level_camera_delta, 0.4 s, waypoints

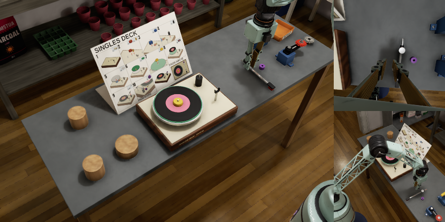R 429 1114 1252, -4 100 -4, 87 5 48, 25. Camera 1207, 1 76 64, 100 -1 0

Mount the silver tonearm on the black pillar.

R515520569504494495519
